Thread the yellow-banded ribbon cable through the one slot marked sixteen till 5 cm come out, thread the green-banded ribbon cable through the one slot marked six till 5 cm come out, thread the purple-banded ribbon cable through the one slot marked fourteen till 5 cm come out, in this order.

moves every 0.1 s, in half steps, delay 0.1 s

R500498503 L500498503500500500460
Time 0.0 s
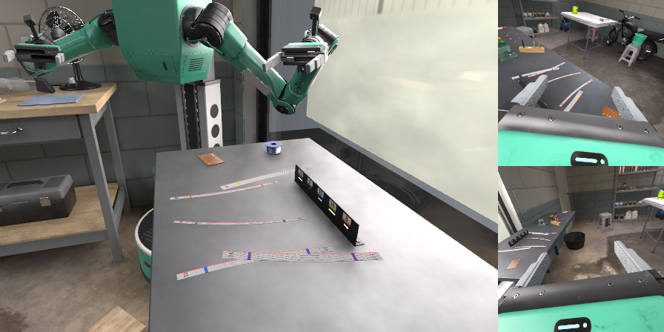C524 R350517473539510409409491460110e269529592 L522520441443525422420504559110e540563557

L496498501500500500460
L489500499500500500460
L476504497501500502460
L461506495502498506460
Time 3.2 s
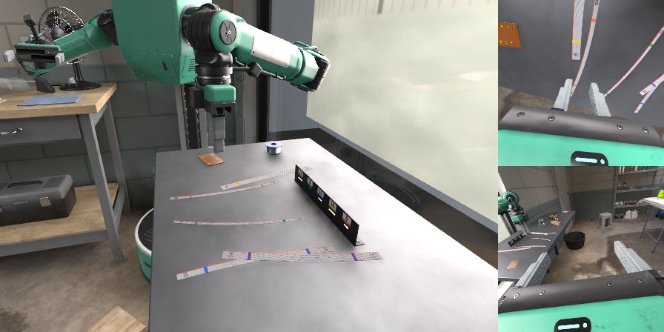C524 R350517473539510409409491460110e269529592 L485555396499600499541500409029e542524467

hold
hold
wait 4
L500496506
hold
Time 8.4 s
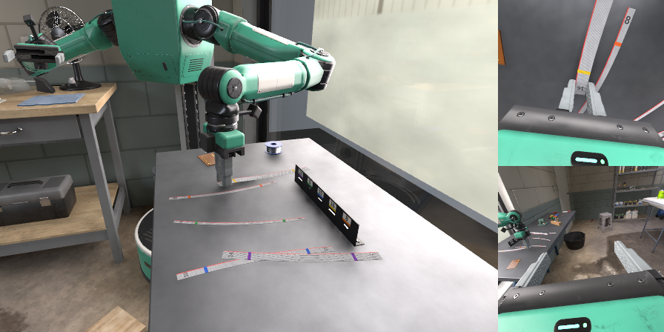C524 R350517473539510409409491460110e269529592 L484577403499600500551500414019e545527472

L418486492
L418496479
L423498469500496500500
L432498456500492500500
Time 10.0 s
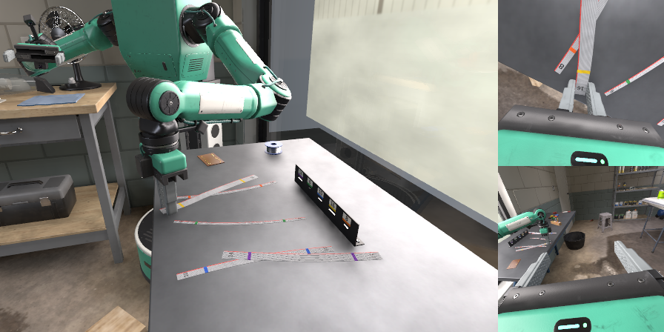C524 R350517473539510409409492460110e269529592 L461580378500600500560500420019e514541454

L500500503500500500500
hold
L501496502
L503482503
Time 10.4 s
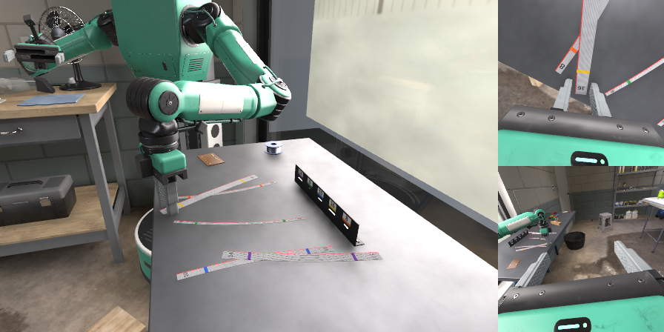C524 R350517473539510409409492460110e269529592 L461580378500600500560500420030e514541454

L508464506
L524442521
L541430538500502500500
L559440555500504500500
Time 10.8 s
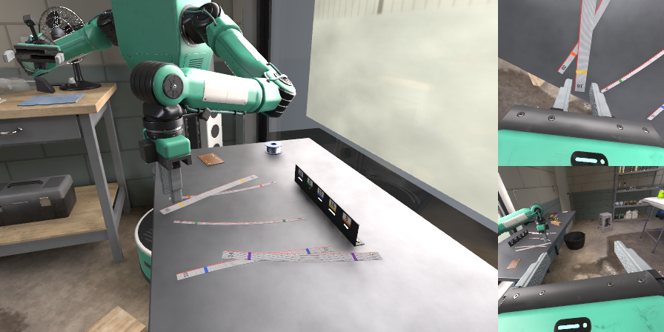C524 R350517473539510409409492460110e269529592 L466570382500600500560500420030e520537455

L572460564500506500500
L580480570e588468558
L582492572501504502500
L578502570501504502500
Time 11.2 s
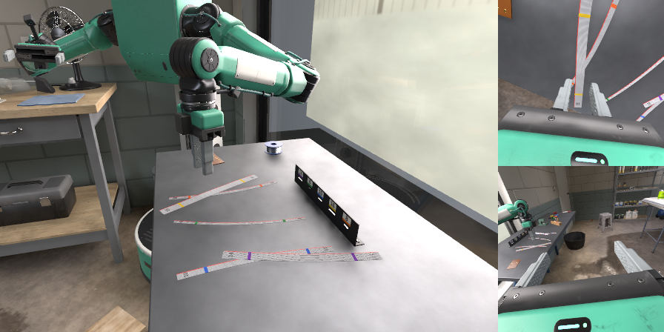C524 R350517473539510409409491460110e269529592 L479565394500600499557499418030e534531463

L574506566500506500500e590388560
L567512561e576334548
L563514557502504499500e550302536
L552514547e517336520
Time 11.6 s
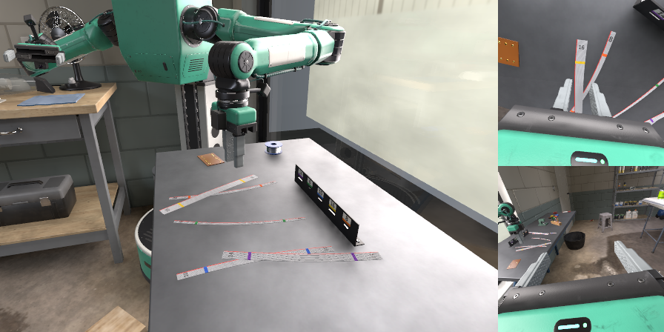C524 R350517473539510409409491460110e269529592 L496568408501600500554499416030e555497478

L535512533501502502500
L519508518
hold
hold
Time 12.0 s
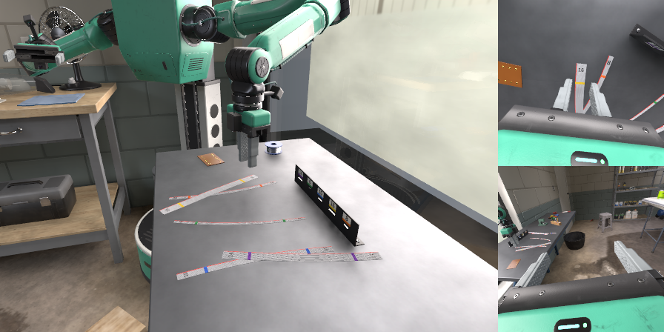C524 R350517473539510409409492460110e269529592 L501570412500600500553500415030e556482479

hold
L501500504
L500512506499496498500
L499524508499490498500
L500534506500490500500
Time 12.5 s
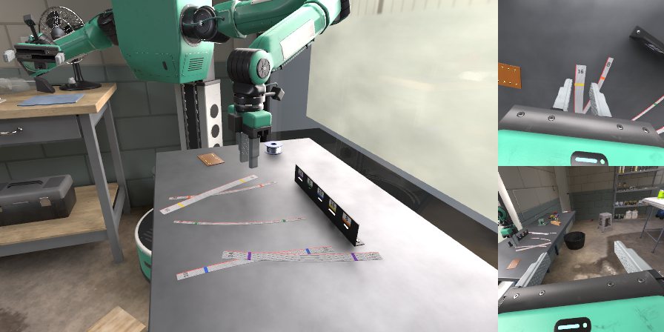C524 R350517473539510409409491460110e269529592 L501572413500600500554500416030e556482479

L498536504500494500500
L498532504500496500500
L500522506
L500512503
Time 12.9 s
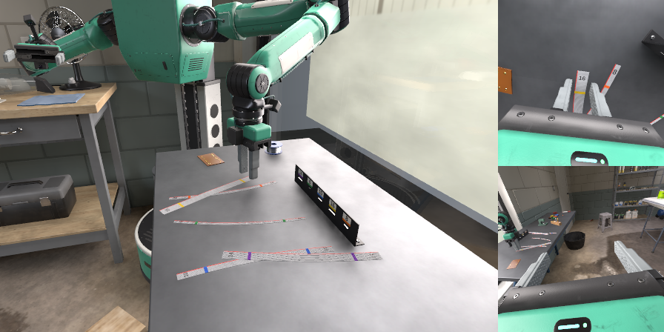C524 R350517473539510409409492460110e269529592 L501579413500600500558500419030e556488478

L500506503
hold
hold
L500504503500502500487
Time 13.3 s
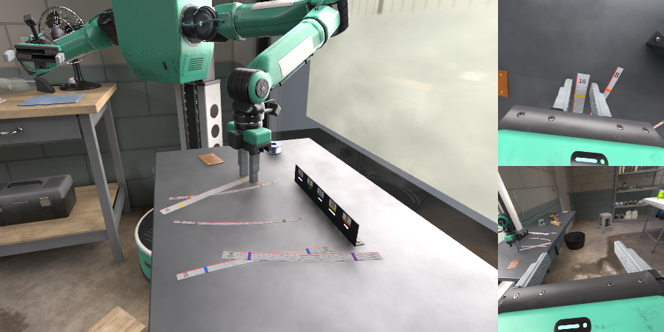C524 R350517473539510409409491460110e269529592 L501581413500600500559500419030e556489478

hold
L500502503501500502500
L500504503501500502496
hold
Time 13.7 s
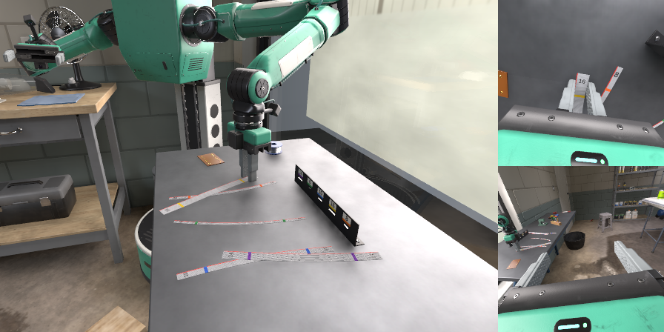C524 R350517473539510409409492460110e269529592 L501581413500600500558500419019e556489478

L500504503500500500500
hold
hold
L502492499
L506480489
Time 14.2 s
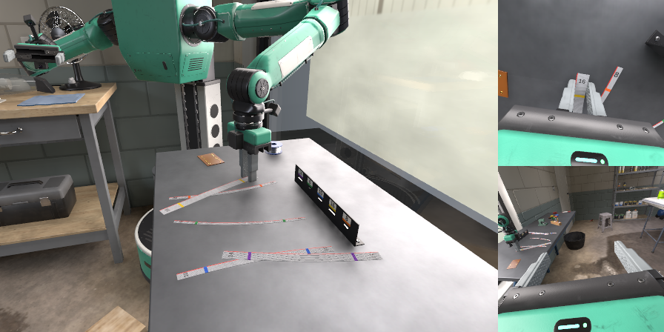C524 R350517473539510409409492460110e269529592 L501581413500600500558500419019e556489478

L518470466500506500500
L531466444500512500500
L539474429500516500500
L544482419499518498500
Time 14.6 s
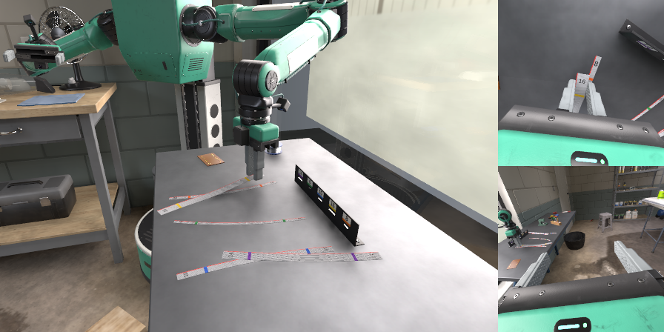C524 R350517473539510409409492460110e269529592 L505575404500600500553501416019e556493478

L547490417499520498500
L547494417499520498500
L545496418499520498500
L545500418499522498500
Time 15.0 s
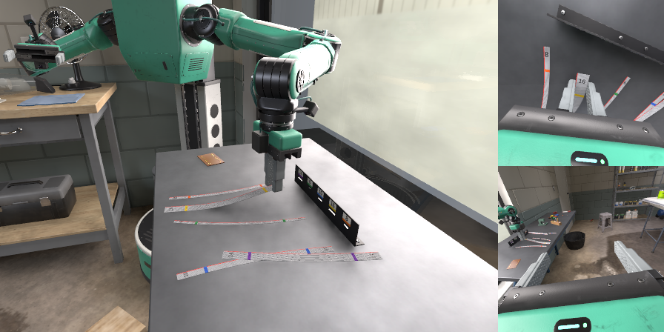C524 R350517473539510409409491460110e269529592 L515574386499600501541501409019e551514474

L549502420499522498500
L550506424497520497500
L545508442497514497500
L536508463
